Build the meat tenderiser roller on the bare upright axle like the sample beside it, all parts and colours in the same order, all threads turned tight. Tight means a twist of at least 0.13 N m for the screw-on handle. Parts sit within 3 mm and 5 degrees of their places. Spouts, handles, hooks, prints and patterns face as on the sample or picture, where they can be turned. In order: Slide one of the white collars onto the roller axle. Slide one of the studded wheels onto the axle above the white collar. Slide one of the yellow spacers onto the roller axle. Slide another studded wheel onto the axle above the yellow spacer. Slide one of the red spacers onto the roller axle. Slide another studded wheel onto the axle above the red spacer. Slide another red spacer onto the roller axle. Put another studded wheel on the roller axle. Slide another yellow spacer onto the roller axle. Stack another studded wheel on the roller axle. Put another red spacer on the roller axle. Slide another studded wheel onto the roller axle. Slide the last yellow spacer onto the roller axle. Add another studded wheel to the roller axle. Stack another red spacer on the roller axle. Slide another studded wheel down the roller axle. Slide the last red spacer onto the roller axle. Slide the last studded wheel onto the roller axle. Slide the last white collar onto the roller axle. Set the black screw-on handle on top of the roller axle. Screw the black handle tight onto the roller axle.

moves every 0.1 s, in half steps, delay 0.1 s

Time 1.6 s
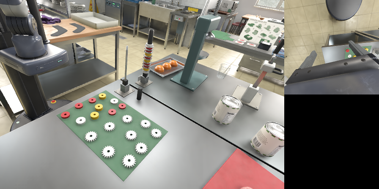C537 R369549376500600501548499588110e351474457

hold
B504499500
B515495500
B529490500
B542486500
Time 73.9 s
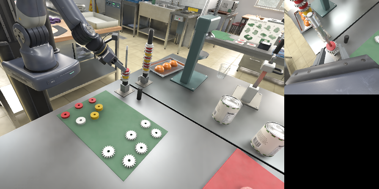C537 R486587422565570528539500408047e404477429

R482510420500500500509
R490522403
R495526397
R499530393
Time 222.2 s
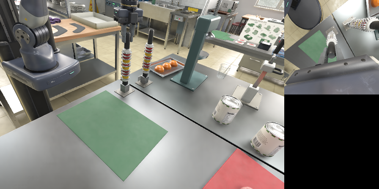C537 R491556426500600500592500539025e409478438

R497498500502606499500
R497498500502604499500
R500498500502604499500
R500498500502606499500
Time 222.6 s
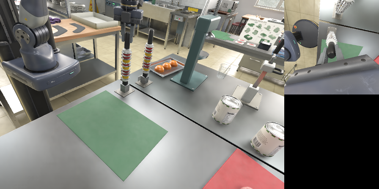C537 R491556426500600501592500462025e409478438

R499498498502606499500
R497498500502602499500
R497498500502592499500
R498498501500576500510
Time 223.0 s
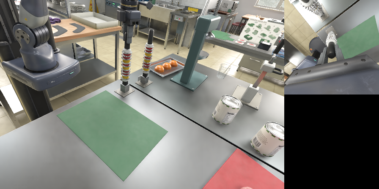C537 R491556426500600501539501408025e409478438

R500498500500544500509
R499500498
R498500497500502497500
hold
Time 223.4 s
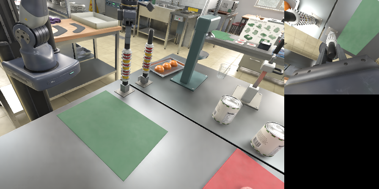C537 R491556426500600501513501401034e409478438

R497498500
hold
hold
R497500500500468500500
R497500500500436500500
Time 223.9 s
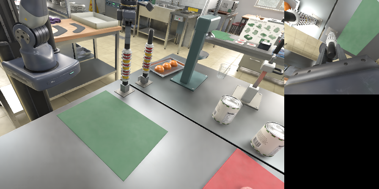C537 R491556426501600501522501402034e409478438

R499498498498414501500
R499498498498402501500
R498498501500396500500
R497498500500394500500
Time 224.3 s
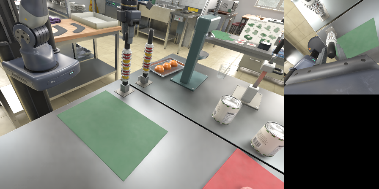C537 R491556426500600501574500432034e409478438

R499500498499396498500
R499500498499396498500
R497498500500394500500
R497498500500394500500
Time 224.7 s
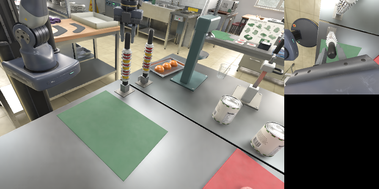C537 R491556426501600501600499505034e409478438

R499500498500396500500
R499500498497396500500
R497498500497396500500
R497498500500396500500
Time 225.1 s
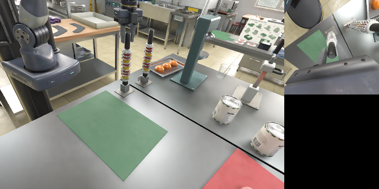C537 R491556426500600500567499574034e409478438

R499498498500394500500
R499500498500394500500
R497500500497394500500
R497498500497396500500
